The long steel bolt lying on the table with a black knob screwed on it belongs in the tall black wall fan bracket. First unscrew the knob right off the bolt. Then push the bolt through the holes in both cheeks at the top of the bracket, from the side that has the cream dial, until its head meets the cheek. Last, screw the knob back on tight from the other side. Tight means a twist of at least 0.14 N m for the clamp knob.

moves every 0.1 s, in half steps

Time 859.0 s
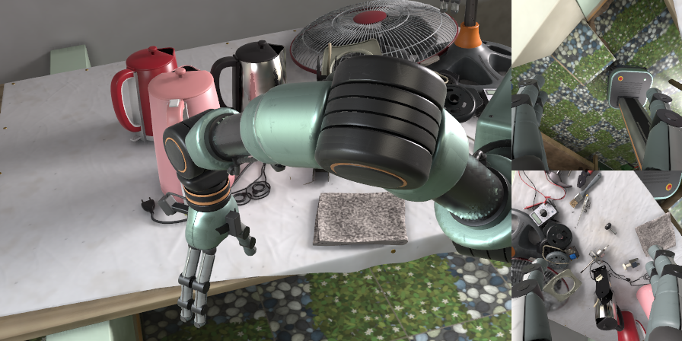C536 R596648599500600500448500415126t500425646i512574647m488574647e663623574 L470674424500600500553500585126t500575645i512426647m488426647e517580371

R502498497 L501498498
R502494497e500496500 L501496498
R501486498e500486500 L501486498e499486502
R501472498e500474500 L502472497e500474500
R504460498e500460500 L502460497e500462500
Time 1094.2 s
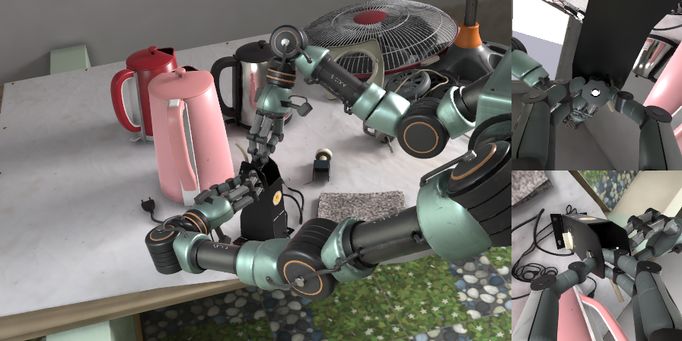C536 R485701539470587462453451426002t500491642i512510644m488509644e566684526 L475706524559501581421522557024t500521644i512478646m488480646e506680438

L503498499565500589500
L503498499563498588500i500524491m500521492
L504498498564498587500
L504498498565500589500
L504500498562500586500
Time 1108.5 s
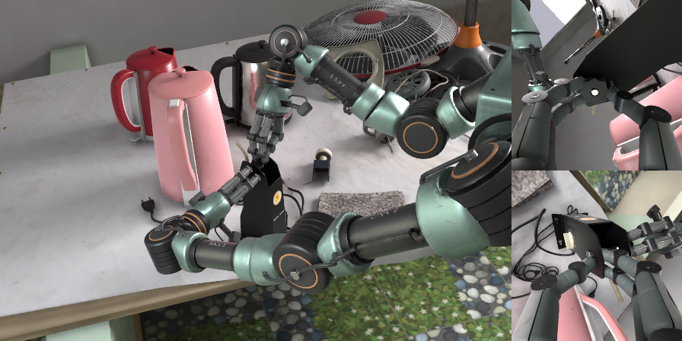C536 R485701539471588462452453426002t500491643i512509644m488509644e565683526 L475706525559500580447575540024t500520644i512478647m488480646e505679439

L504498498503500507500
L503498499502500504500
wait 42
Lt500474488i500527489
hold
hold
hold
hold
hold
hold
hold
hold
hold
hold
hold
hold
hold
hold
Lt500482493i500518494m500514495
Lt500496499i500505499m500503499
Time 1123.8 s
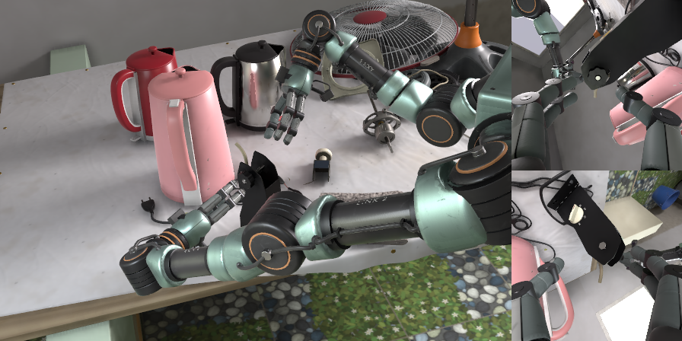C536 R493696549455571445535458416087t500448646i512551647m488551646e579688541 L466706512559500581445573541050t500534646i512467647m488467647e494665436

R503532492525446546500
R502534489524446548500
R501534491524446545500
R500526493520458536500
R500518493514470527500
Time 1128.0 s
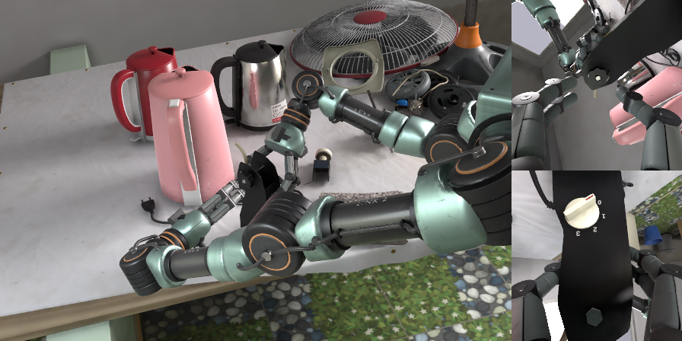C536 R483719532450564442576500435067t500458645i512542647m488541647e579695527 L466706512559500581445573541050t500534646i512467647m488467647e494665436

R503470499
R502440501
R503406507501502503500
R513394517502506501500
R527408547500514500500
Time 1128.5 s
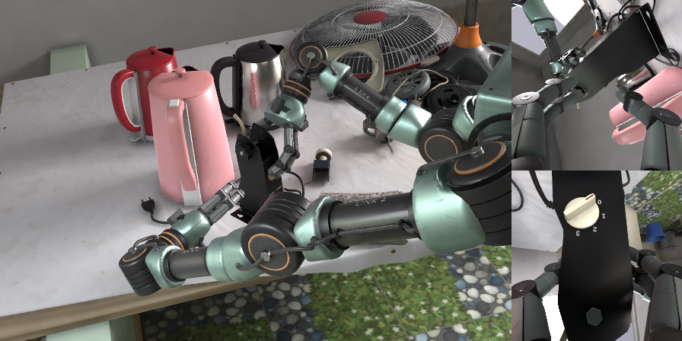C536 R484700535448565444574500432067t500458645i512542647m488541647e577693529 L466706512559500581445573541050t500534646i512467647m488467647e494665436

R539436574499522502500
R547464591499526502500
R547480595500528500500
R549486596500528500500
R549486596501528503500
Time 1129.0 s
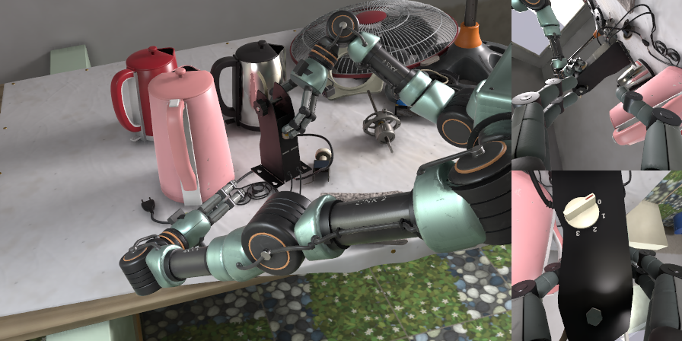C536 R496694561436565458554500416067t500458645i512542647m488541647e591693546 L466706513559500581445573541050t500534646i512467647m488467647e494665436

R547486595501528503500
R549486596500530500500
R549488596500530500500
R548494593500528500500
R549498596502530501500
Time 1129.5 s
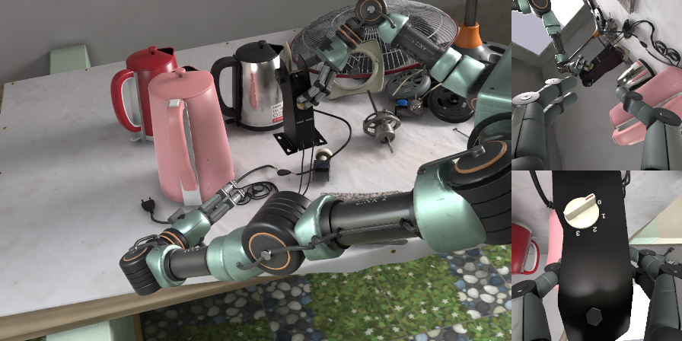C536 R508692588427564477530500405067t500458645i512542647m488541647e610688561 L466706513559500581445573541050t500534646i512467647m488467647e494665436

R547500595502530501500
R546502592500528500500
R546504592500528500500
R547506595503530499500
R546504592503530499500
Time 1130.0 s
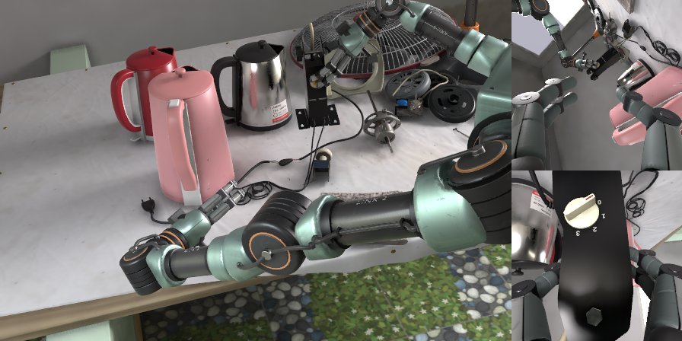C536 R520695615424564498503500400067t500458645i512542647m488541647e624681569 L466706513559500581445573541050t500534646i512467647m488467647e494665436

R546506592502530501500
R544514588502528501500
R535532569500522500500
R525550546501516498500
R514564523
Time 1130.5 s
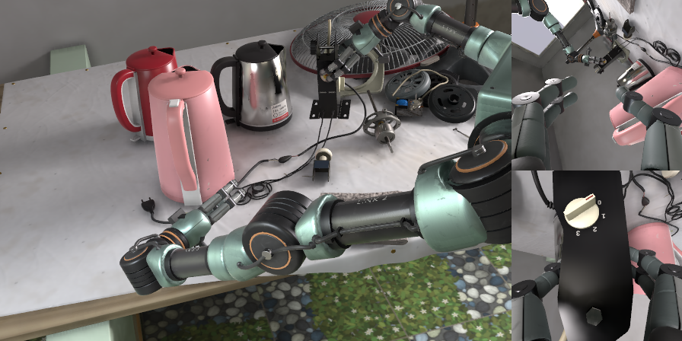C536 R529705635425565513483500402067t500458645i512542647m488541647e628678571 L466706513559500581445573541050t500534646i512467647m488467647e494665436

R505566503502504501500 L506496494502500501500
R500554496
R501540494
R502514497 L505494496
hold
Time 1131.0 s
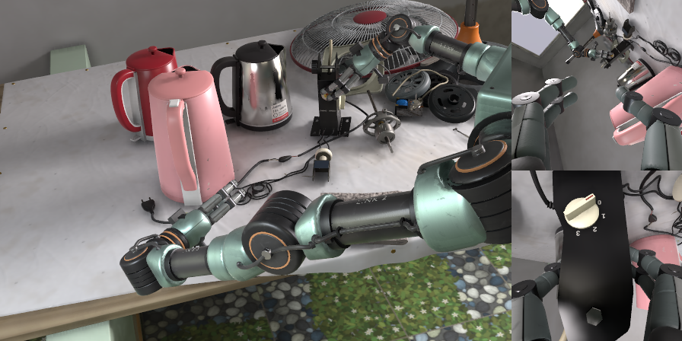C536 R528717635424564514482500402067t500458645i512542647m488541647e626682567 L466706513559500581444572541050t500534646i512467647m488467647e494665436

R502492497
hold
hold
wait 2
R503490495
R501490494
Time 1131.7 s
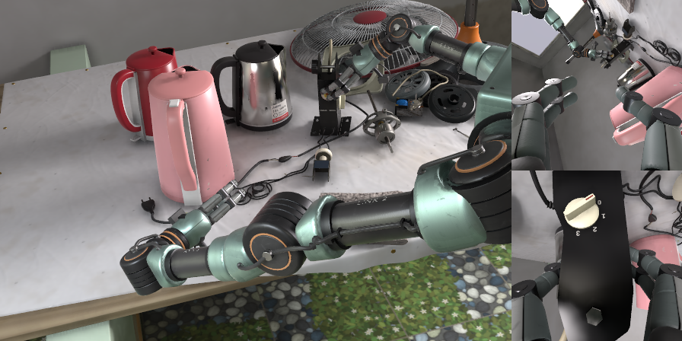C536 R529717635425564514482500402067t500458645i512542647m488541647e626682567 L466706513559500581444572541050t500534646i512467647m488467647e494666436

hold
R501492494
hold
hold
R504494498
R502496497
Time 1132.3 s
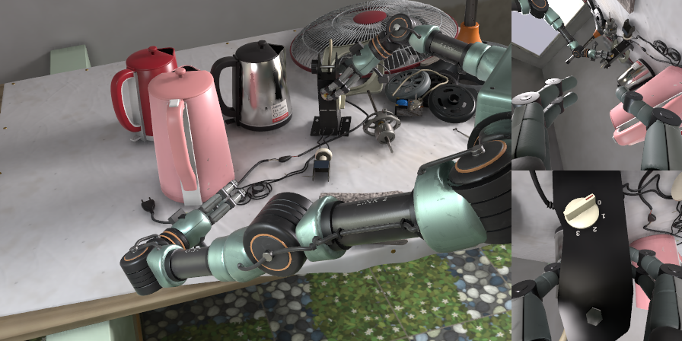C536 R528717635425564514482500402067t500458645i512542647m488541647e627682567 L466706513559500581444572541050t500534646i512467647m488467647e494666436

R502498497
R502500497
R502500497
R502500497
R502500497
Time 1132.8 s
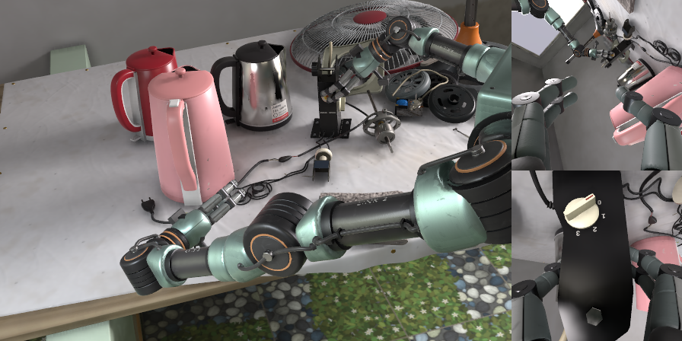C536 R528719635425564514482500402067t500458645i512542647m488541647e626682567 L466706513559500581444572541050t500534646i512467647m488467647e494666436

R502498497
hold
R502498497
hold
hold
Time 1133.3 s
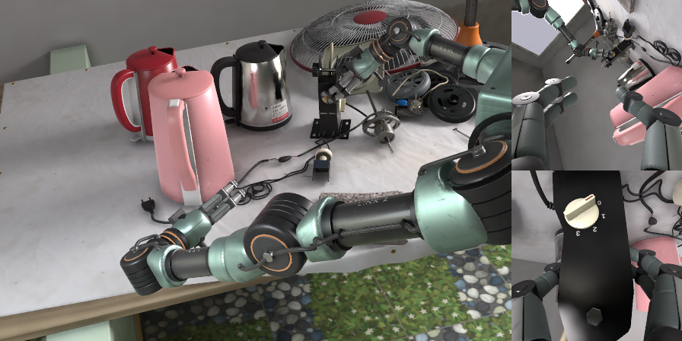C536 R529719635424564514482500402067t500458645i512542647m488541647e626683567 L466706513559500581444572541050t500534646i512467647m488467647e494666436

R502494497
hold
hold
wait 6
R500496496t500516498i500485499m500485498
Rt500501500i500499500m500500501
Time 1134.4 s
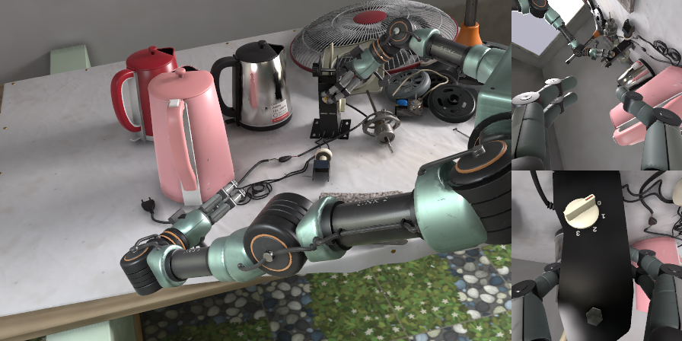C536 R529719635425564514482500402067t500458645i512542647m488541647e626683567 L466706513559500581444572541050t500534646i512467647m488467647e494666436

Rt500499500i500502500m500501500
Rt500498500i500503500m500503500
Rt500497500i500503500m500503500
Rt500492500i500507500m500508500
Rt500490500i500508500m500509500
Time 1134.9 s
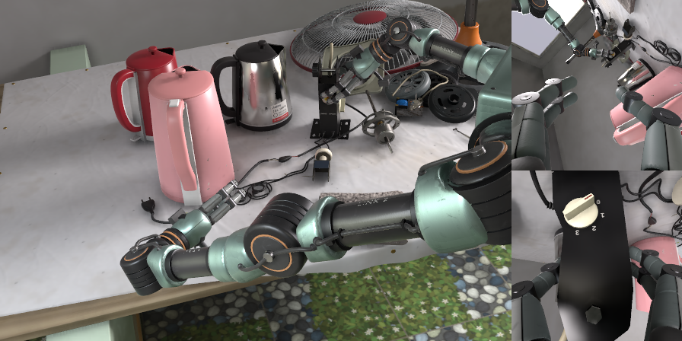C536 R529719634424564514482500402076t500453646i512546647m488546647e626683567 L466706513559500581444572541050t500534646i512467647m488467647e494666436

Rt500493500
hold
hold
hold
hold
R511490497
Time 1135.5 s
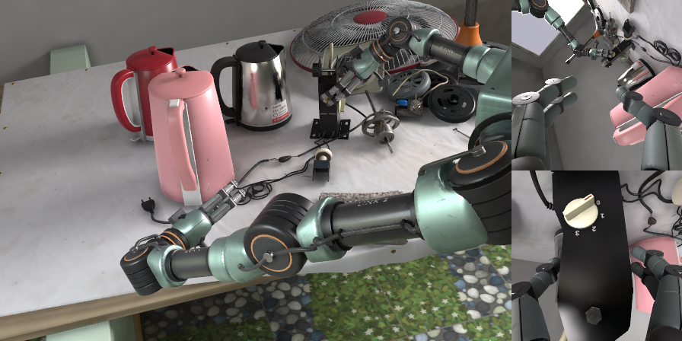C536 R529719634425564514482500402090t500446646i512552647m488553647e626683567 L466706513559500581444572541050t500534646i512467647m488467647e494666436

R526478495
R545462492
R558448486
R568440486
R569440484
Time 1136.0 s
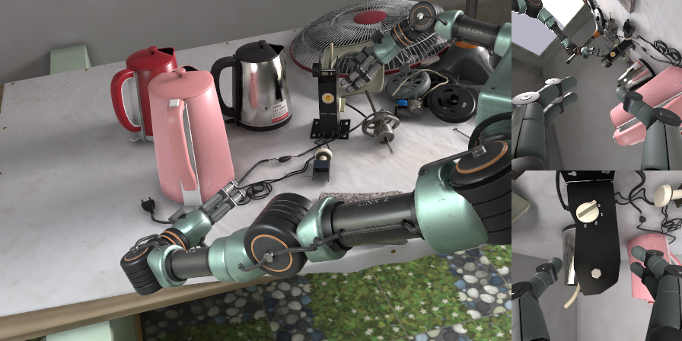C536 R543707632425564515481500402090t500446646i512552647m488553647e644673570 L466706513559500581444572541050t500534646i512467647m488467647e494666436

R561446486
R545458488
R529472492
hold
hold
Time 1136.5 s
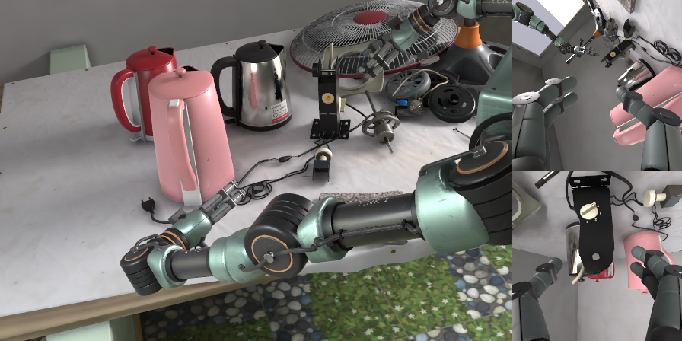C536 R551700630425564514482500402090t500446646i512552647m488553647e658650575 L466706513559500581444572541050t500534646i512467647m488467647e494666436

L502496497
R502496497
hold
hold
hold
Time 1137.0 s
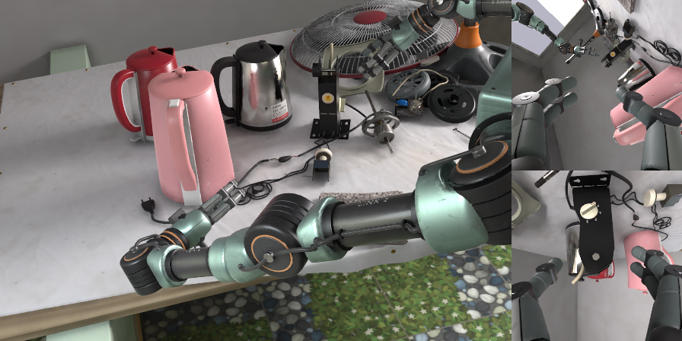C536 R551700631425564514482500402090t500446646i512552647m488553647e658650575 L466706513559500581444572541050t500534646i512467647m488467647e494666436

hold
hold
hold
hold
hold
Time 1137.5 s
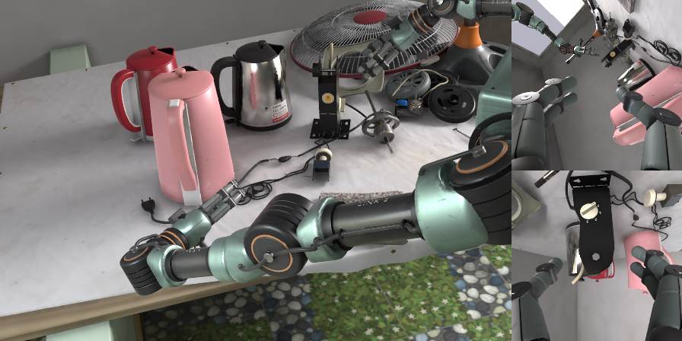C536 R551700631425564514482500402090t500446646i512552647m488553647e658650575 L466706513559500581444572541050t500534646i512467647m488467647e494666436

done
